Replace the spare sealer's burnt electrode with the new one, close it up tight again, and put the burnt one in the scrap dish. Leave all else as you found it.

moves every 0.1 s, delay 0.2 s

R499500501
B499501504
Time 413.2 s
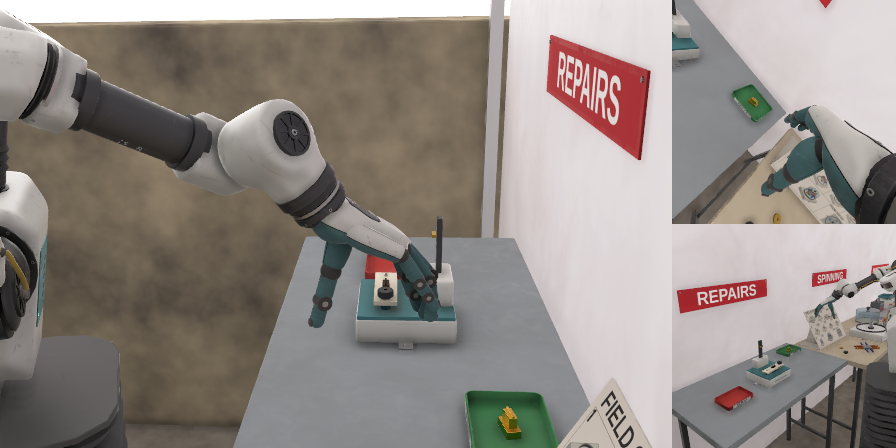C519 R508589437500600500597500525096t515488623i521606624m504606625r487607622l472604602e413515399

B495502514
B490503528
B484505542
B480507554
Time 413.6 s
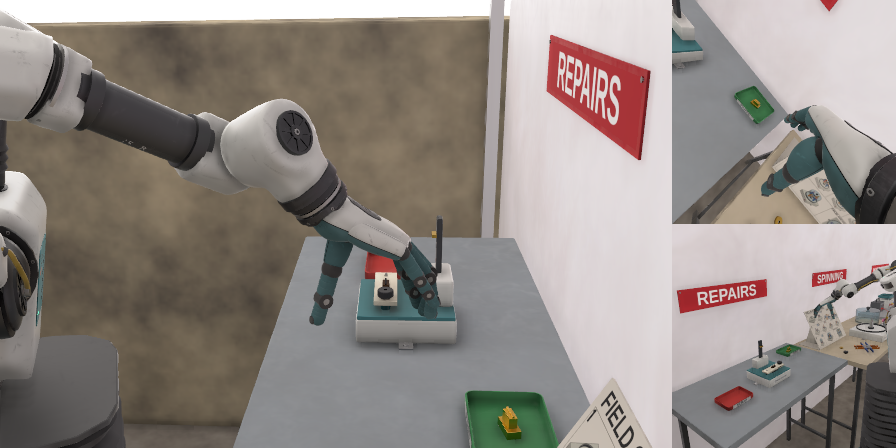C519 R508589440500600500596500527096t515488623i521606624m504606625r487607622l472604602e414515399

B477508565
B474508573
B472509576
B471509578
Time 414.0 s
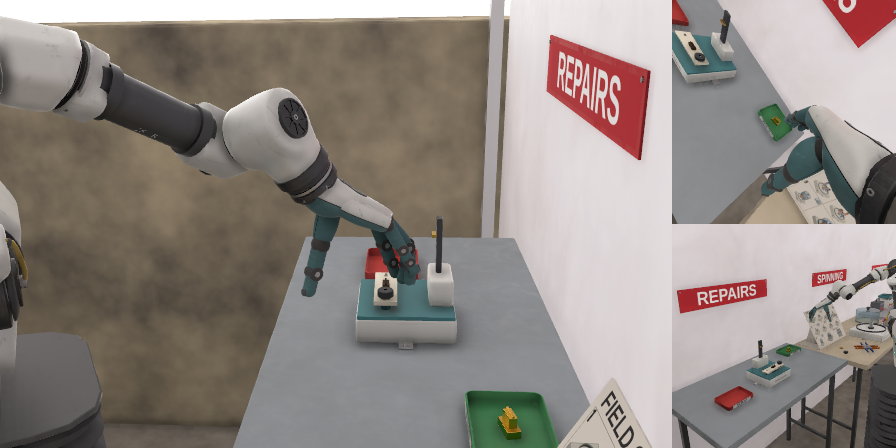C519 R503589463500600500591500542096t515488623i521606624m504606625r487607622l472604602e417515407

B472509577
B474508574
B476508568
B480507557
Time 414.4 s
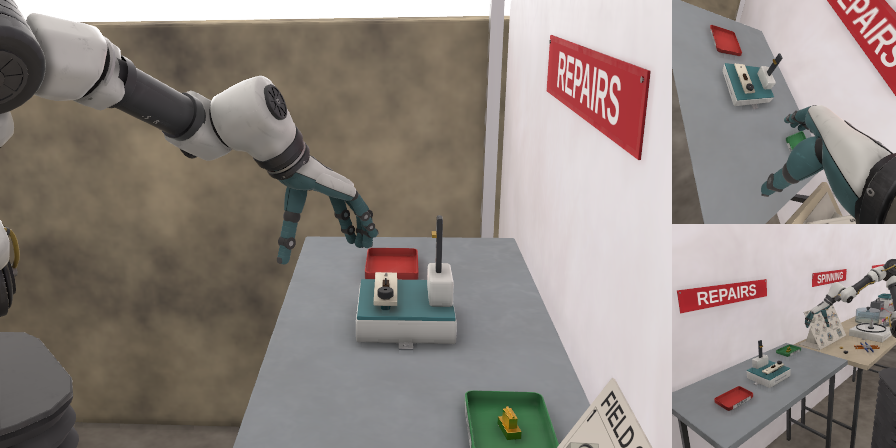C519 R492589493500600500579500561096t515488623i521606624m504606625r487607622l472604602e421515419

B483506547
B488504534
B493502519
hold
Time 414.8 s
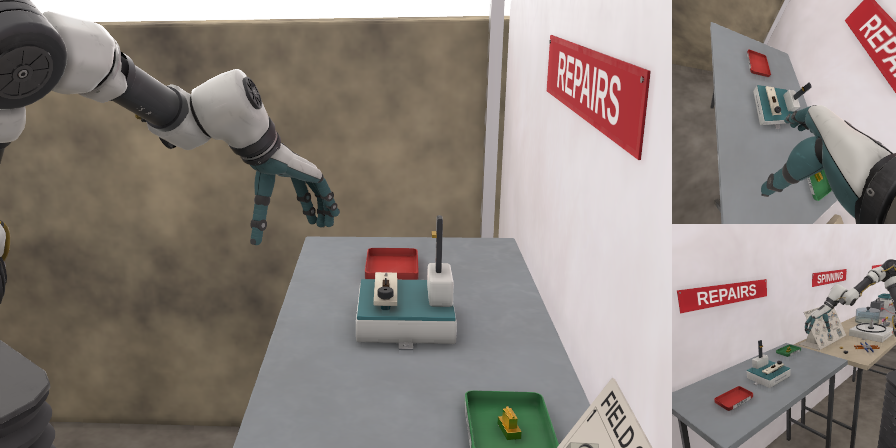C519 R480589512500600500568500573096t515488623i521606624m504606625r487607622l472604602e421515429

hold
hold
hold
hold
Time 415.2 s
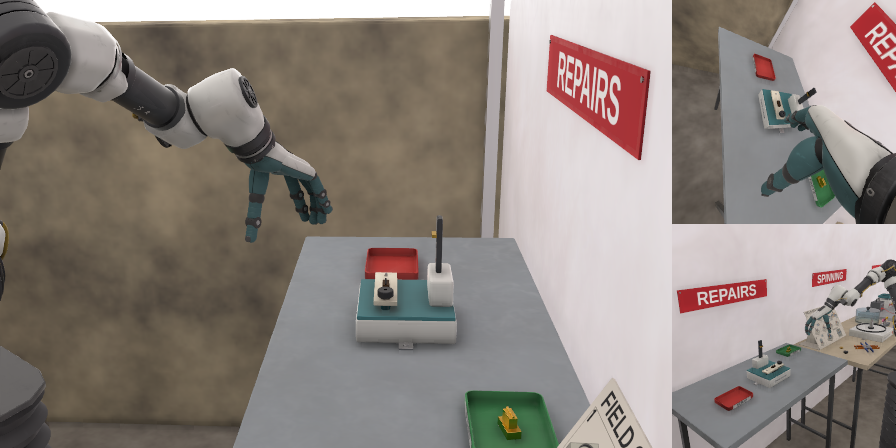C519 R479589514500600500567500574096t515488623i521606624m504606625r487607622l472604602e422515430

hold
Ri501500500r500494501l500499500
Ri502500500m501500500r500467498l502482507
Rm502500500r502438474l505451500
Ri502500500m502500500r502444453l507437475
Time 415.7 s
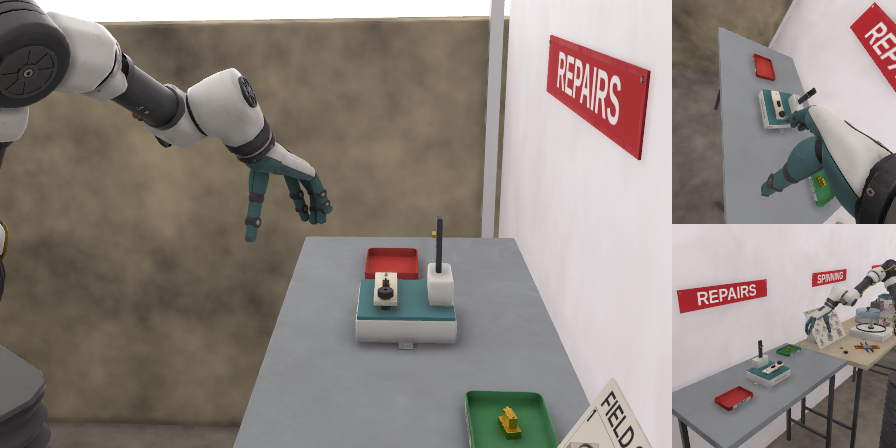C519 R479589514500600500567500574096t515488623i521606624m504606625r487606622l472604602e421515430

Rr503467451l505454453
Rr502492471l503482460
Rl500499479
Rl501500496
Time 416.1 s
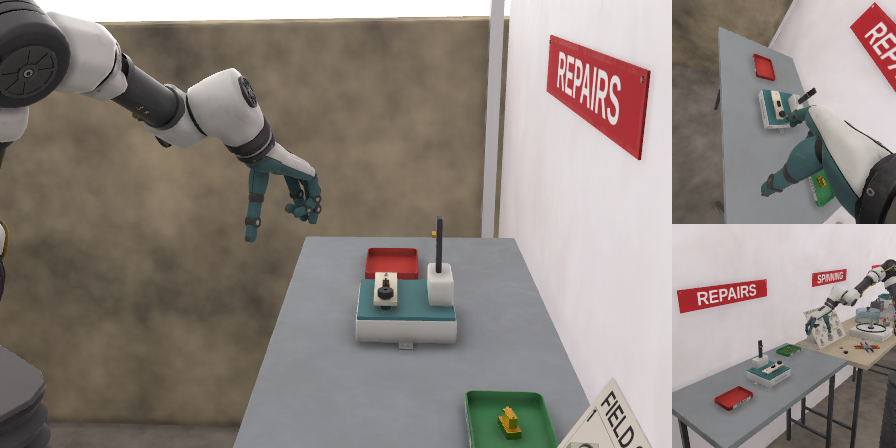C519 R478589514500600500567500574096t515488623i524605624m506606625r490541580l478539582e421515430

R499500500r500501496l501501496
R500501499
R502503497499501500500r500500498l500500499
R505505495r500500499l500500499
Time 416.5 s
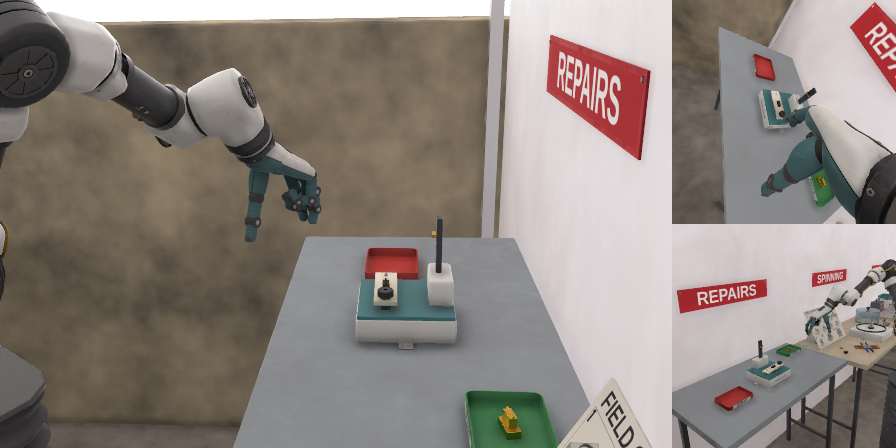C519 R478589514500600500567500574096t515488623i524605624m506606625r490540569l479538562e421515430

R508507493498502500500
R511509491497503499500
R514512489497505498500
R517514487497506498500
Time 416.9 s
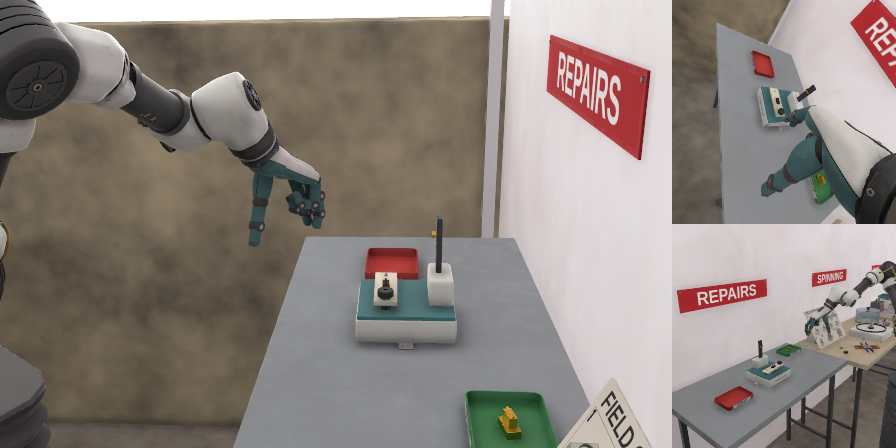C519 R481590513500600499568501574096t515488623i524605624m506606625r490540567l479539559e425518427

R521516485498507497500
R524516485498508496500
R525517485499510494500
R526517484500512493500
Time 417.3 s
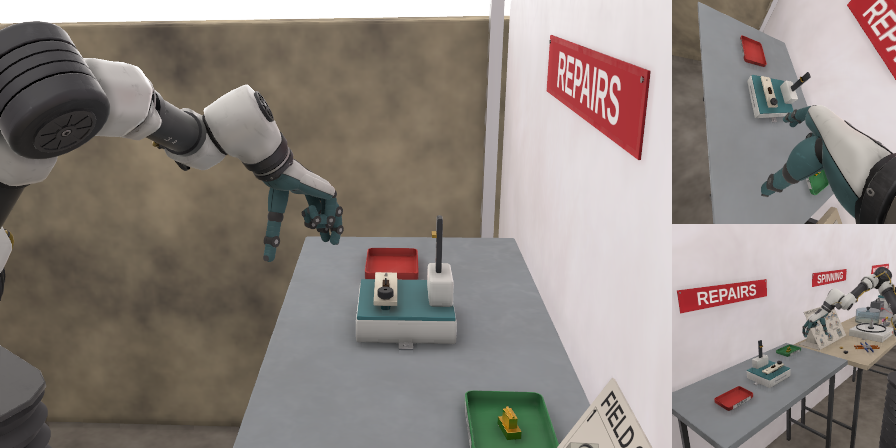C519 R487595507502600495573502568096t515488623i524605624m506606625r490540567l479539559e433527421

R526517484501513492500
R527517484502514492500
R526516484503516491500
R524515484505517491500
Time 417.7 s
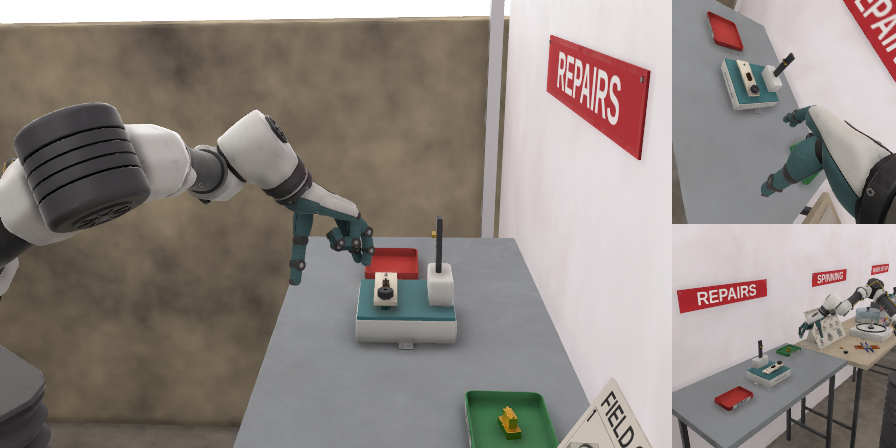C519 R498602501509599494582496557096t515488623i524605624m506606625r490540567l479539559e443544414

R522514484506517491500
R519513484506516491500
R516511485506516491500
R513510486506515492500
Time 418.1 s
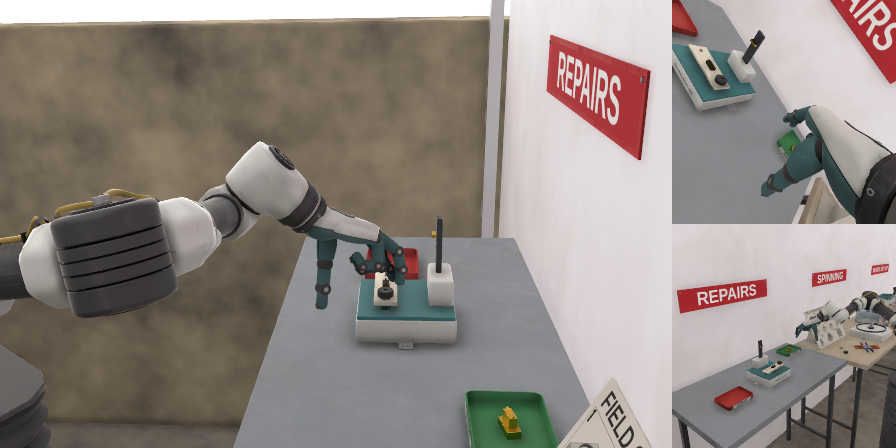C519 R508608495519598497591484538096t515488623i524605624m506606625r490540567l479539559e449564409

R510509487506514493500
R508507488505512494500
R505505490504510495500
R503504493503508496500
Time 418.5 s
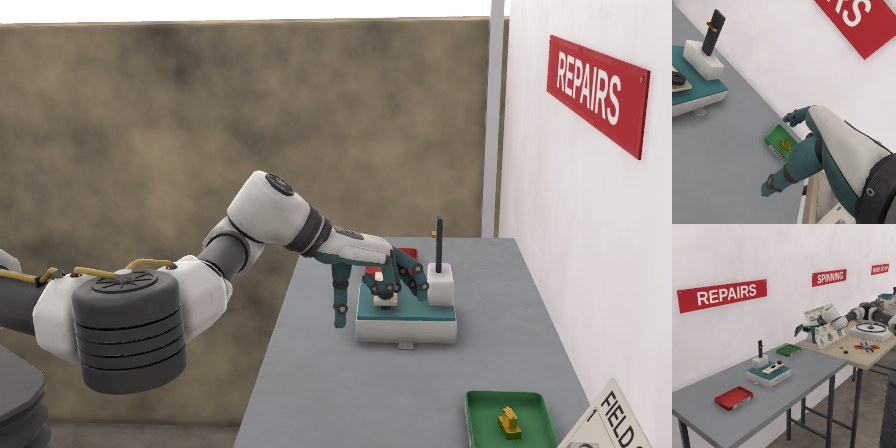C519 R514612489529596501594472517096t515488623i524605624m506606625r490540567l479539559e451580407

R501503496
R500501499501502499500
R499500500
hold
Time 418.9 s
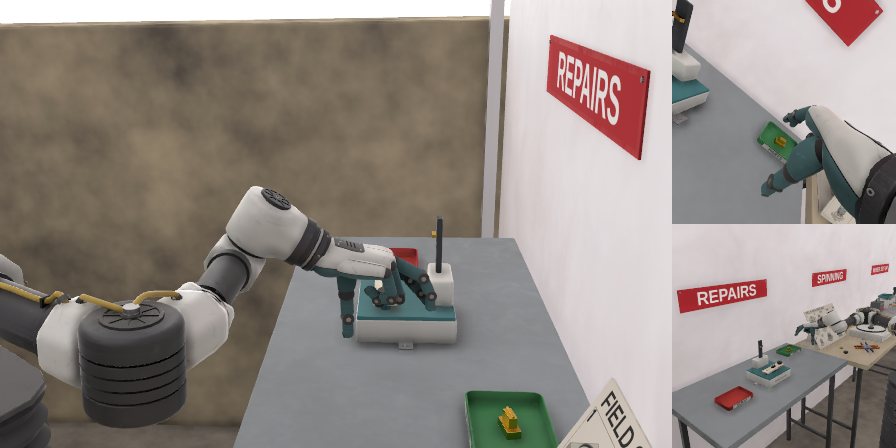C519 R516613486534594502594466505096t515488623i524605624m506606625r490540567l479539559e451587407

hold
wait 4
R498499501
hold
hold
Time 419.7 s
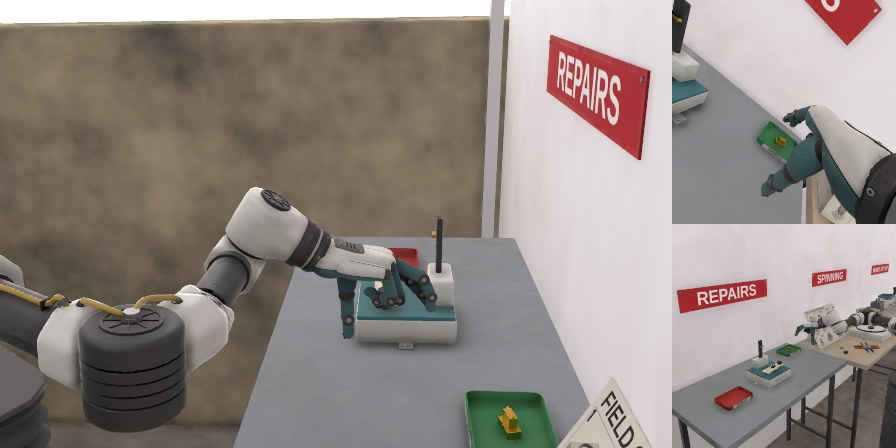C519 R516613486534594502594466505096t515488623i524605624m506606625r490540567l479539559e451588407

hold
hold
R502500500
R509501499
R517501498
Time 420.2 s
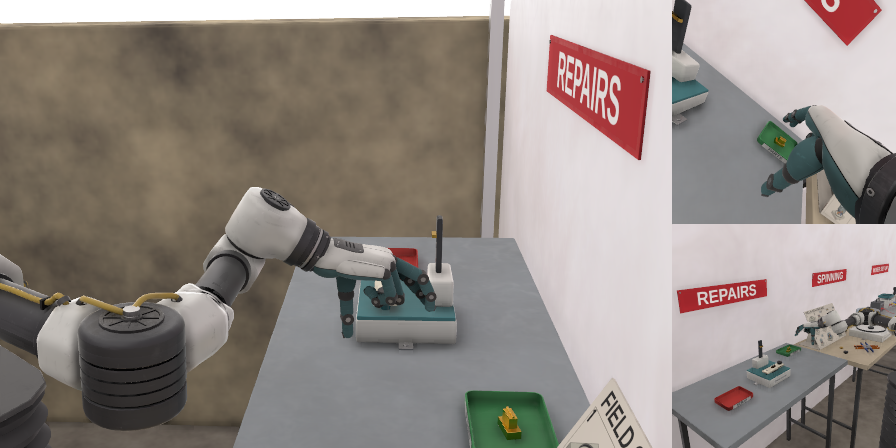C519 R516613486534594502594466505096t515488623i524605624m506606625r490540567l479539559e451587407

R522499498
R520498499
R512498500
hold
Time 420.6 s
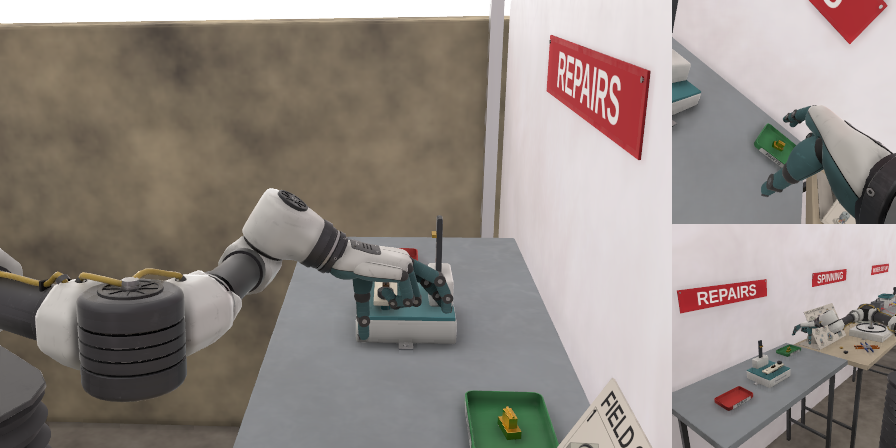C519 R523614486534594502594466505096t515488623i524605624m506606625r490540567l479539559e451580407

hold
hold
R499497500
R498492500500500499500e499488500
R498484500e498474500
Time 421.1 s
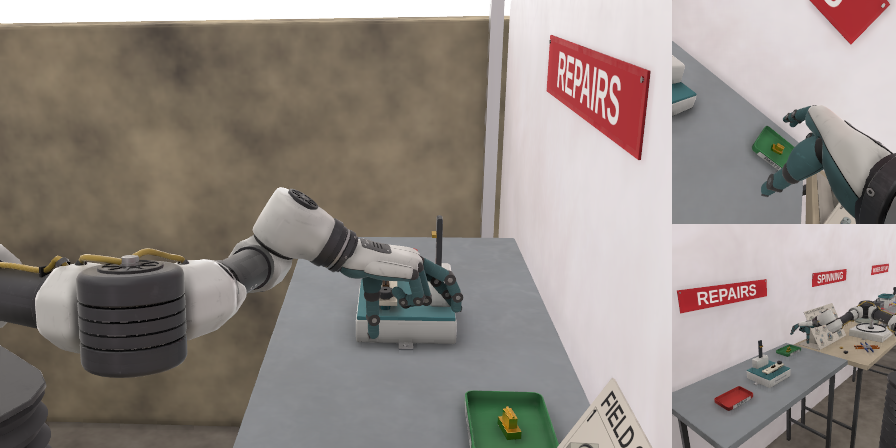C519 R525613486534594502594466505096t515488623i524605624m506606625r490540567l479539559e451576408

R498476500e497460501
R498471500e496456501
R499472500e496458502
R499476500e497462502
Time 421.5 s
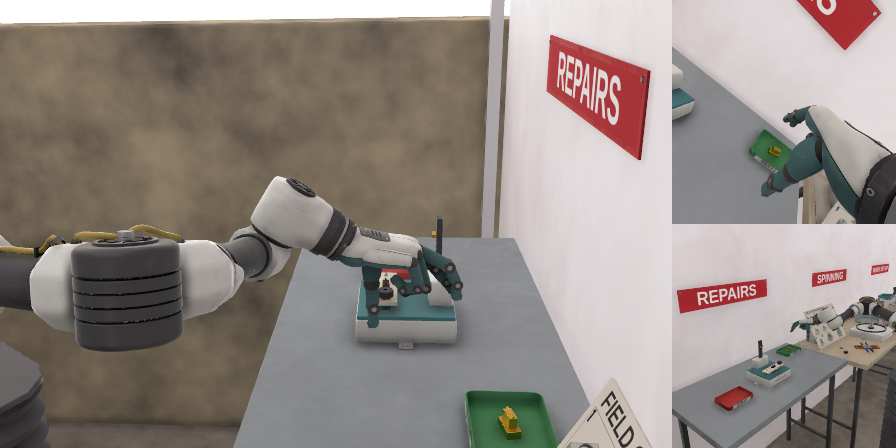C519 R525608486535594502594465505096t515488623i524605624m506606625r490540567l479539559e450567408

R499479500e497465502
R499480500e497467502
R499479500e497467503
R499480500e498468503
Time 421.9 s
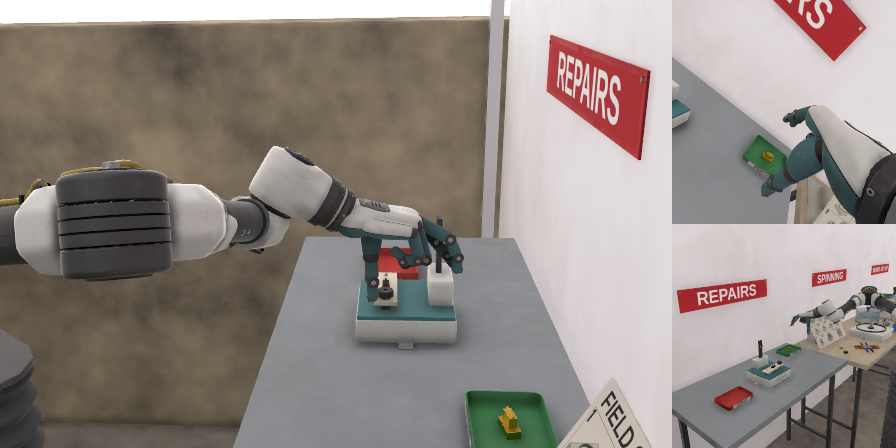C519 R525598485535594502594465505096t515488623i524605624m506606625r490540567l479539559e449552409

R499479501e498468503
R499481501e498470503
R499481501e498471503
R499481500e498471503
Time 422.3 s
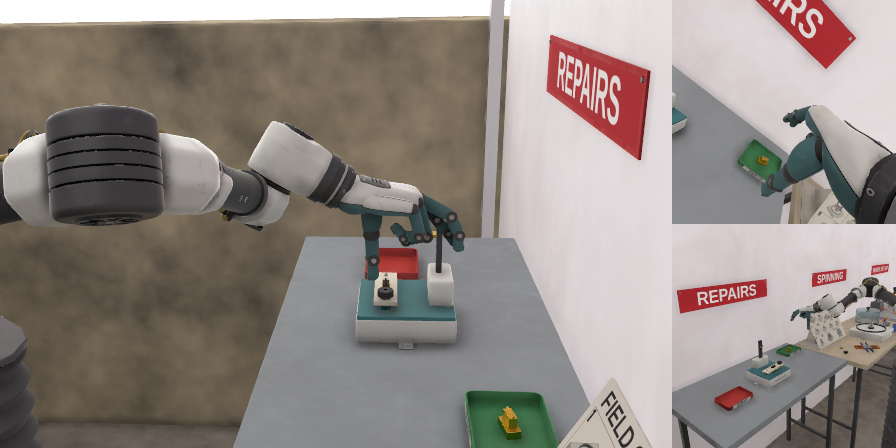C519 R525590485535594502594465505096t515488623i524605624m506606625r490540567l479539559e448539411

R499479500e498469503
R499478501e498468504
R499479501e499469504
R499483501e500471505
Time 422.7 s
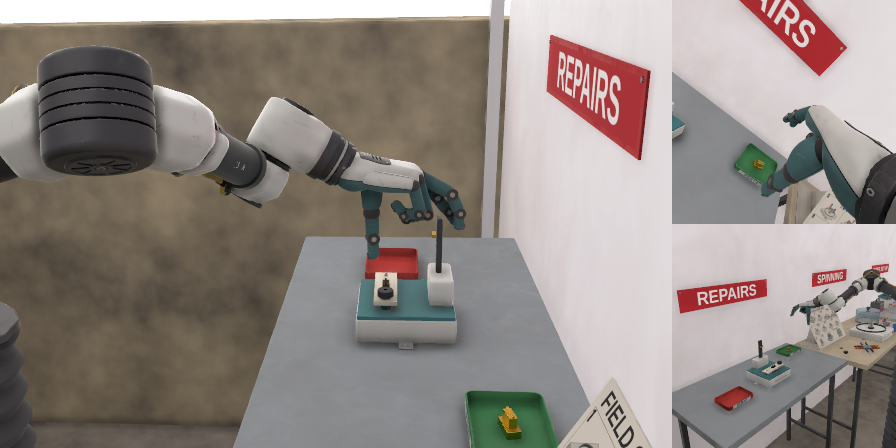C519 R525583485535594502594465505096t515488623i524605624m506606625r490540567l479539559e447528412

R499488500e500477504
R499495501e501487503
Re500497501
hold
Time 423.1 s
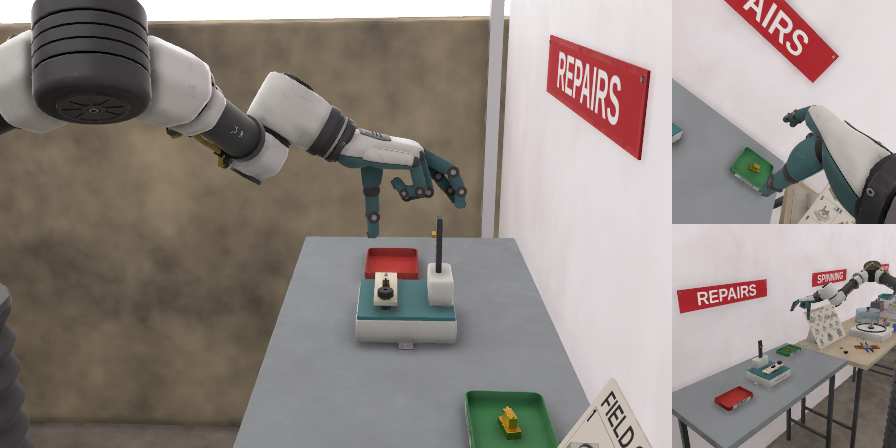C519 R525576485535594502594465505096t515488623i524605624m506606625r490540567l479539559e447516414

hold
hold
hold
hold
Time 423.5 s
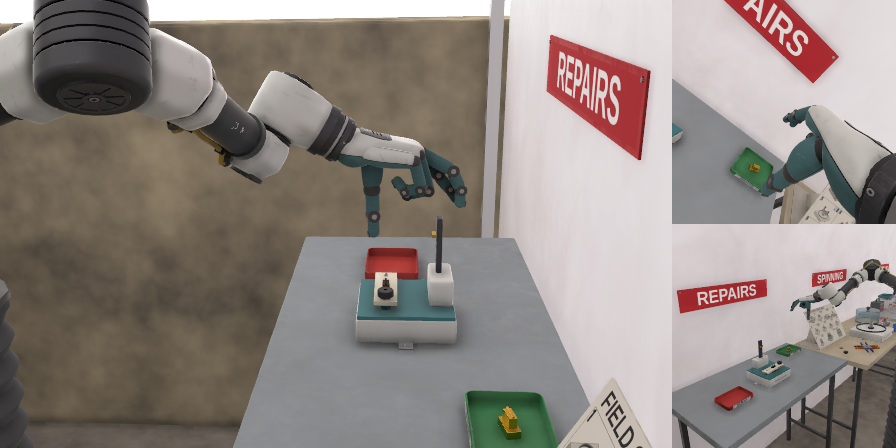C519 R525576486534594502594465505096t515488623i524605624m506606625r490540567l479539559e447516414

R498500501500499501500
R497502501500498502500
R496504502500497503500
R495506503500496504500
R493508505501494505500
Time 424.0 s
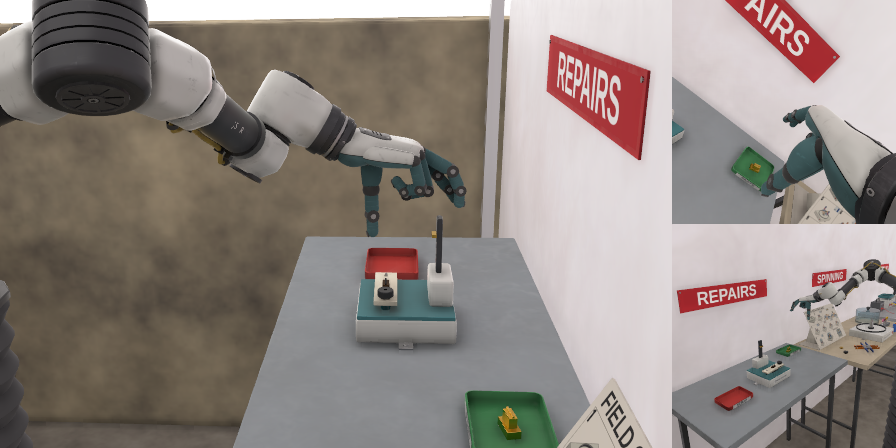C519 R524576486533594502594467506096t515488623i524605624m506606625r490540567l479539559e447516414

R492509505501492506500
R490510507502490507500
R489511508502488508500
R487512511503486508500
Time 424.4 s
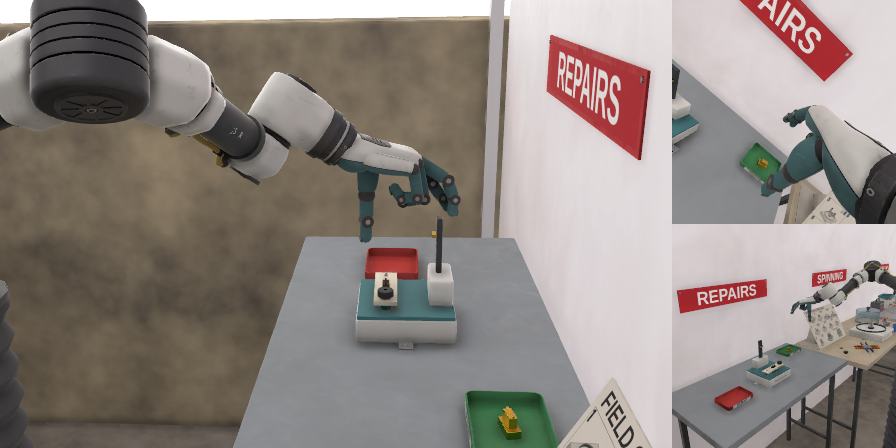C519 R522579487527596505595472513096t515488623i524605624m506606625r490540567l479539559e447518412

R485511513504485507500
R484510515506484506500
R482508517508482506500
R481505519510480505500
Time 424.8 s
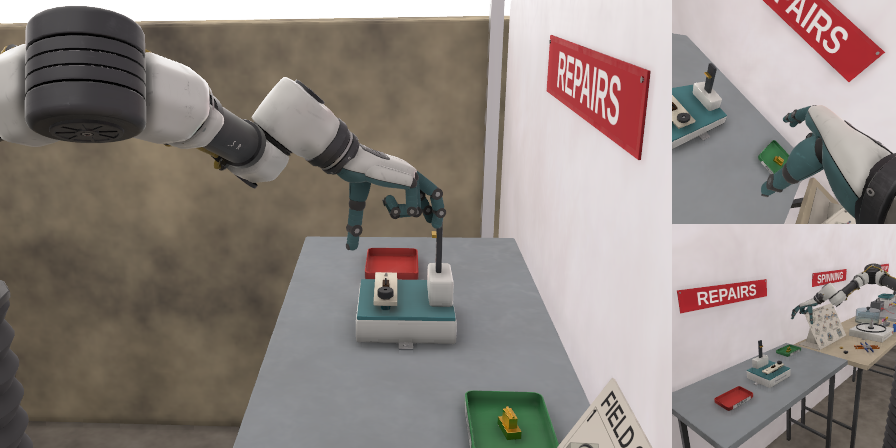C519 R518584491516598513594481528096t515488623i524605624m506606625r490540567l479539559e447522409

R480501521512479503500
R480498523514479501500
R480494524516479498500
R481489524519479496500
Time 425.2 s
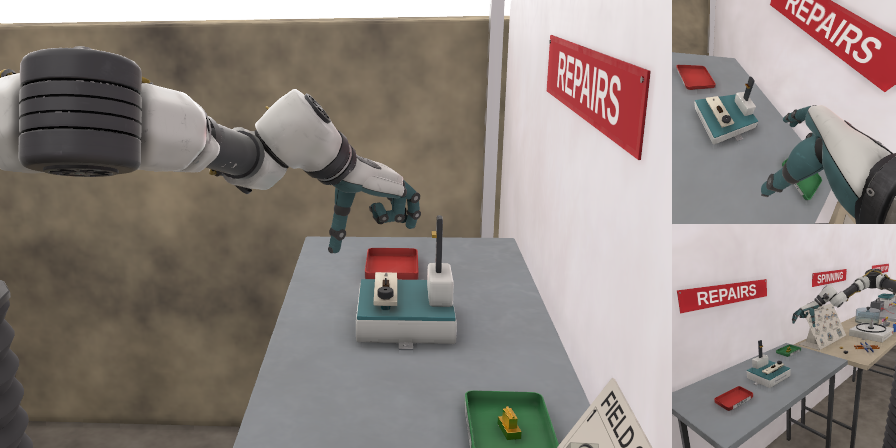C519 R510586499504596527585482549096t515488623i524605624m506606625r490540567l479539559e446530405

R482484524521480493500
R484478524524482490500
R486474522526485488500e497533495
R489469519528488485500e497535496
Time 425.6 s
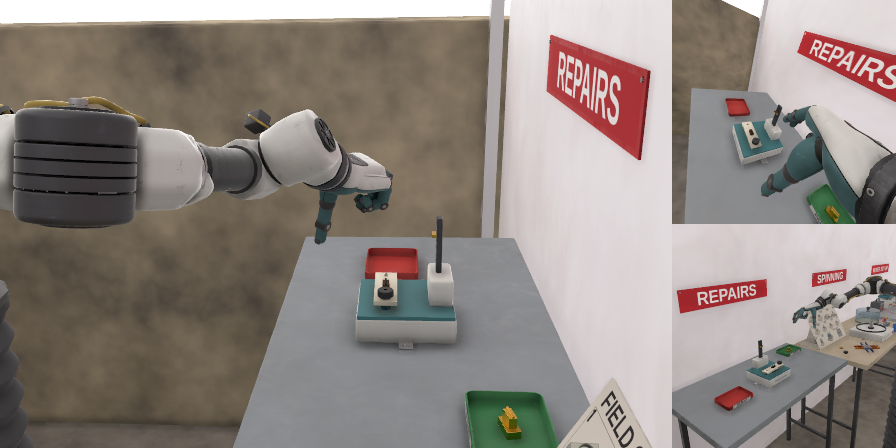C519 R503582509498587549568465564096t515488623i524605624m506606625r490540567l479539559e445540401

R492465516530492483500e495535498
R495461511531497482500e496533500
R499461506531502482500e495534502
R503460500531507482500e495534504
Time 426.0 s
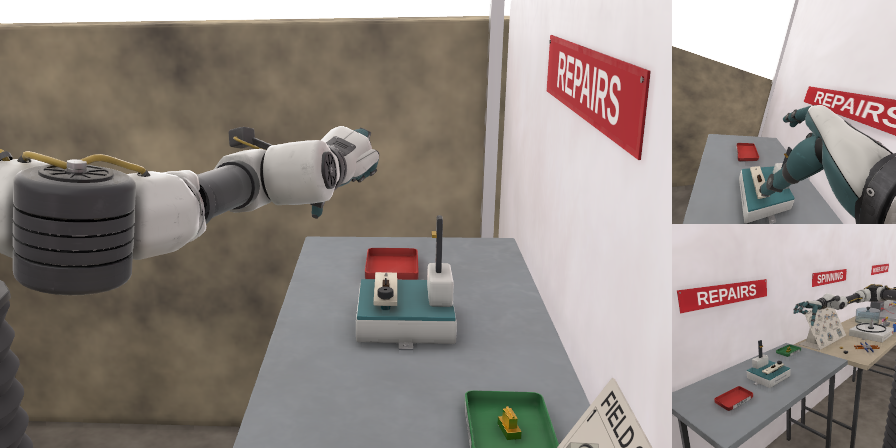C519 R500570517503565576548432556096t515488623i524605624m506606625r490540567l479539559e444552399

R507462493531513482500e496535506
R512464487530518484500
R516468482529522487500
R518474477527526491500
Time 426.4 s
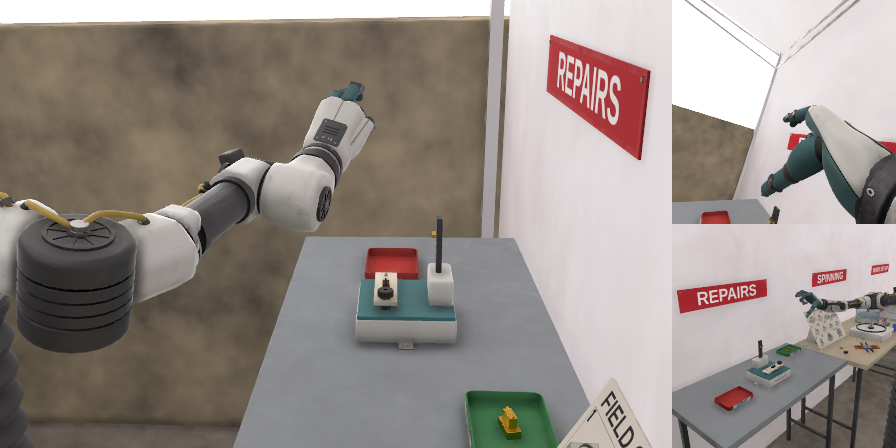C519 R501554518520527594531407520096t515488623i524605624m506606625r490540567l479539559e442565401

R520482473524529495500
R521490470521532499500
R522499469518534503500
R521508470515534508500
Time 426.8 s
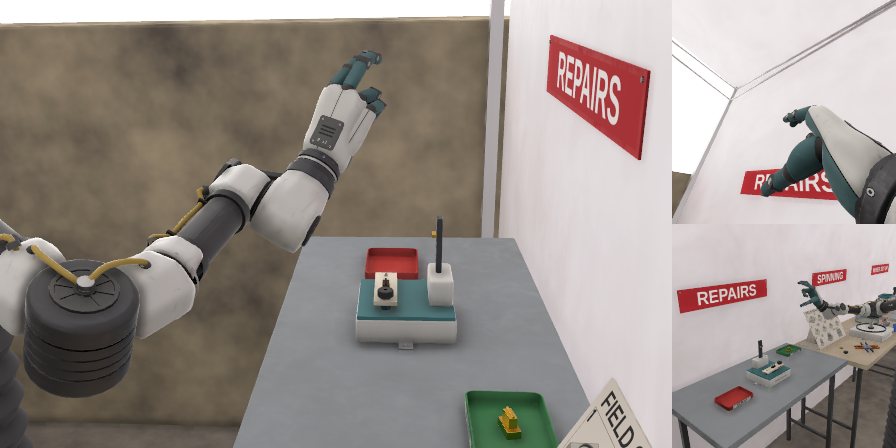C519 R510542509551490586517404478096t515488623i524605624m506606625r490540566l479539559e440578405

R520518471512534513500
R517526474509532517500
R513534477506530521500
R508540482503527525500
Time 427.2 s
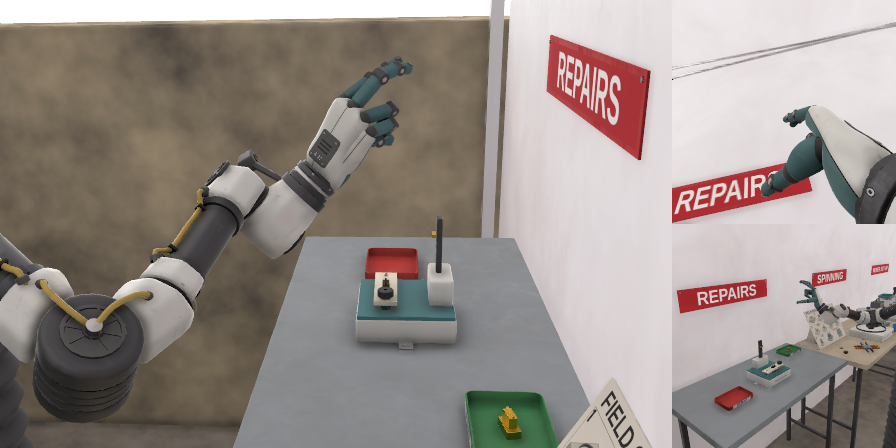C519 R519544496583481552510413452096t515488623i524605624m506606625r490540567l479539559e438590414

R503544488501523527500
R498547494499520529500
R493549499497517531500
R487549504495513532500
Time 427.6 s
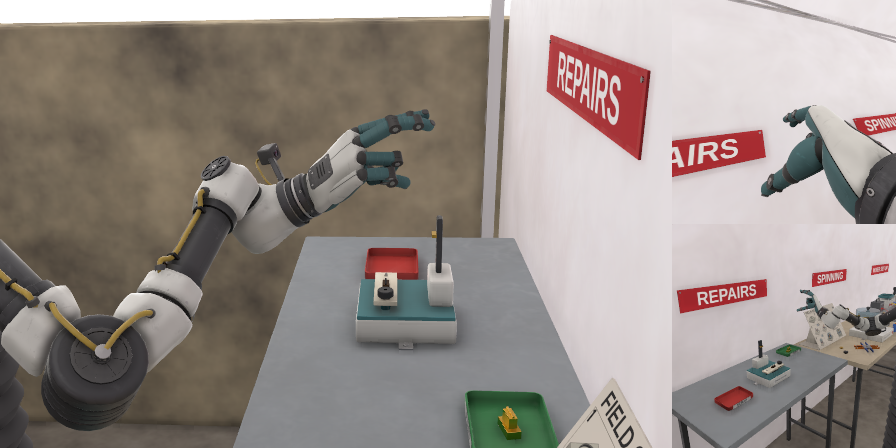C519 R524559487598507518516420443096t515488623i524605624m506606625r490540567l479539559e435599423

R483547508494509532500
R479544512493505531500
R476540515493502530500
R473537517493500529500
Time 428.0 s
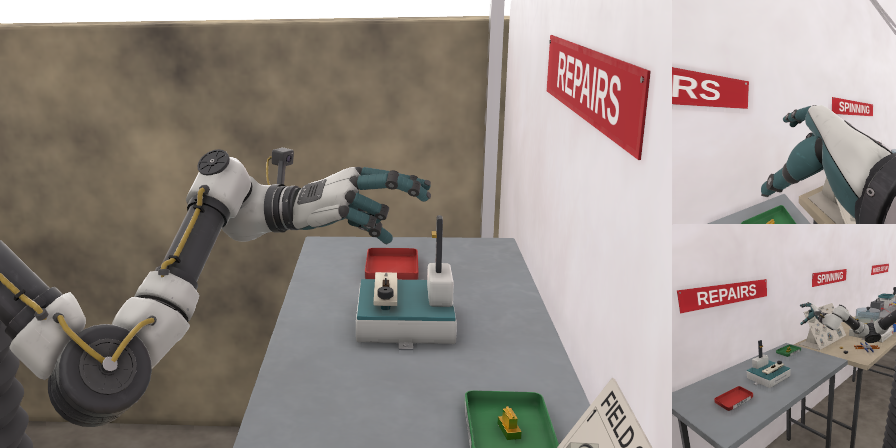C519 R520579487589546499537428442096t515488623i524605624m506606625r490540566l479539559e433605434

R472533517494498527500
R471529518494496526500
R472524517494494523500
R473520516494494520500
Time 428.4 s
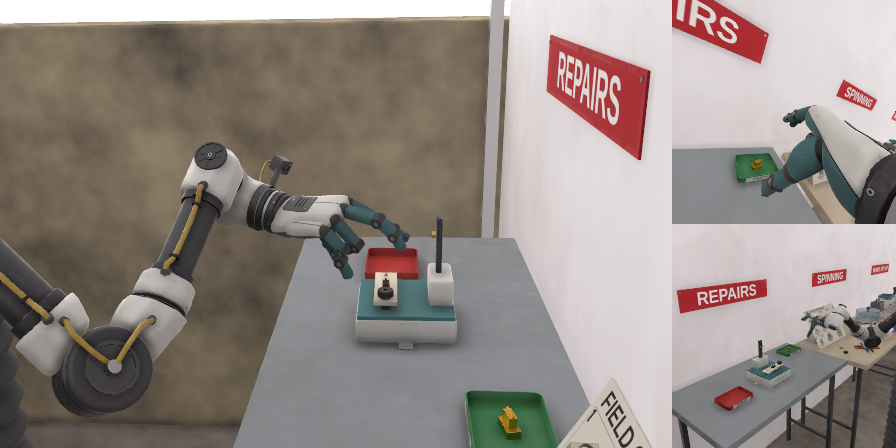C519 R510595493565576493562442447096t515488623i524605624m506606625r490540566l479539559e431609443

R474517515495494518500
R477513514496494516500
R480510512497494514500
R483509509497495511500
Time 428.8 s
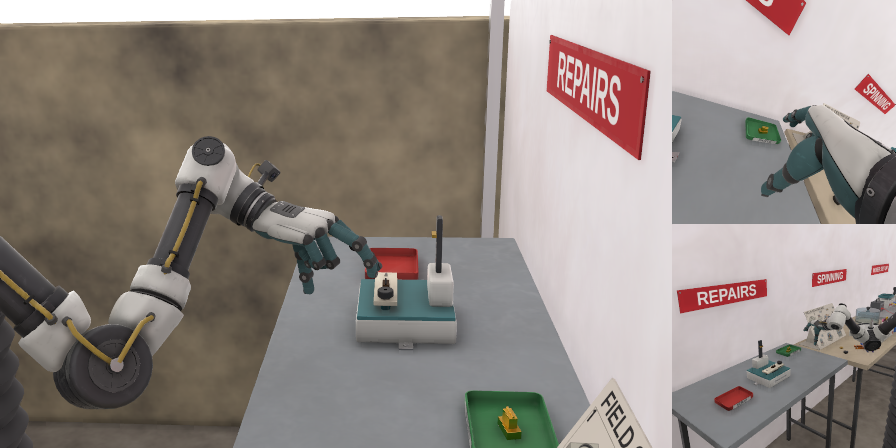C519 R499604499542590491579458456096t515488623i524605624m506606625r490540566l479539559e429611449

R486506507498496508500
R490504505498497506500
R493502503
hold
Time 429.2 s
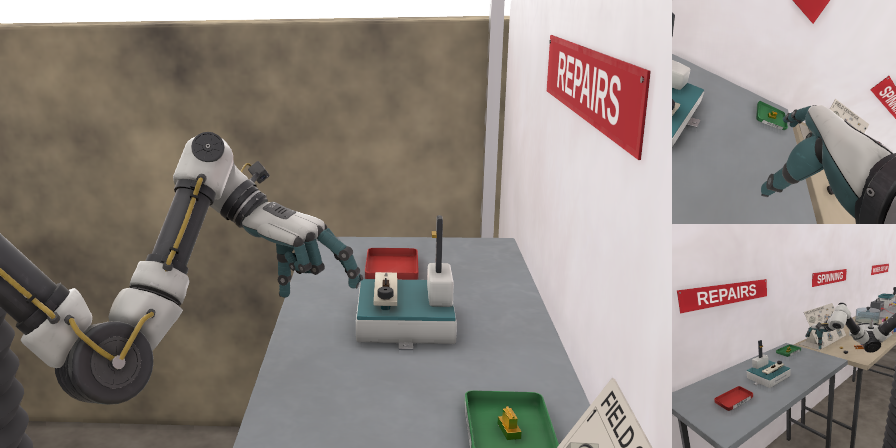C519 R492608502529595490588470463096t515488623i524605624m506606625r490540566l479539559e428611452

hold
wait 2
R501498501501500499500
R504496501501501497500
R508492500502502494500
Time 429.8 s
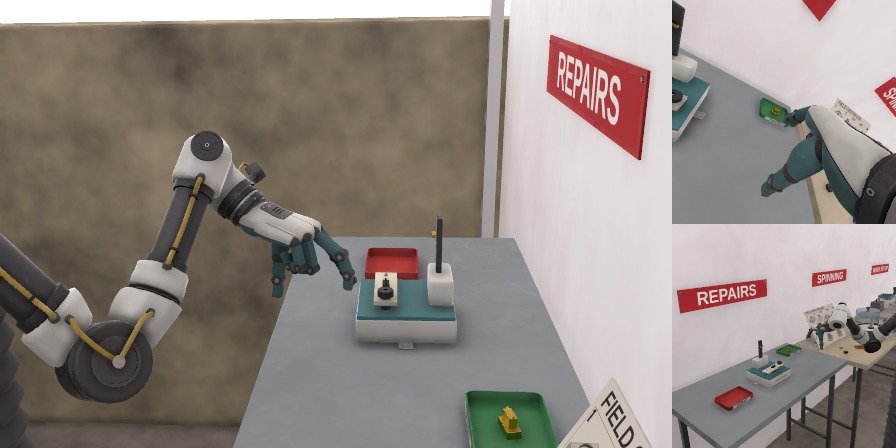C519 R490608503526596490589472464096t515488623i524605624m506606625r490540566l479539559e428611453

R512489500504503490500
R516484500505504487500
R520479499507505483500
R523472499508505480500
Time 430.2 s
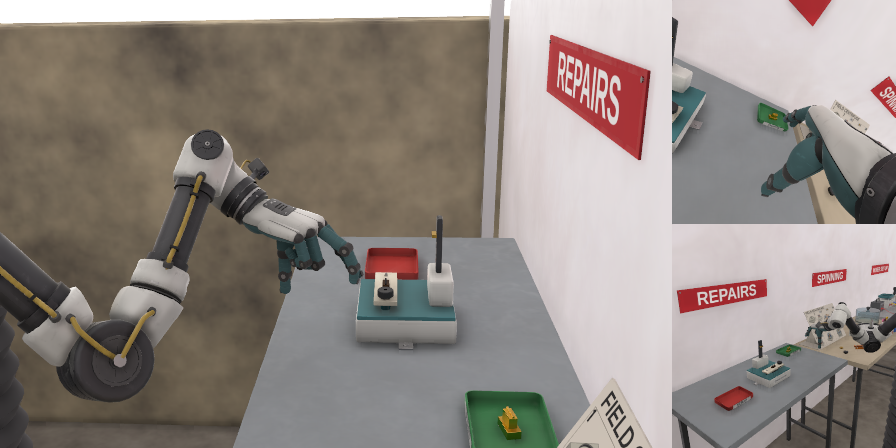C519 R493606503532594492586467462096t515488623i524605624m506606625r490540566l479539559e428611453

R525467498509505477500
R526460498510504474500
R525455498510504471500
R523448498511502468500
